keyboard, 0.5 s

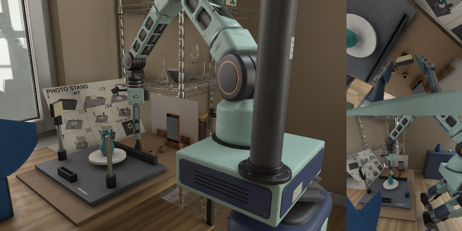R -149 351 1059, -1 100 0, -14 0 99, 74. Base. Camera 1189, 0 26 97, 100 1 0

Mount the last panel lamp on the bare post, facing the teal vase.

> f9 x32
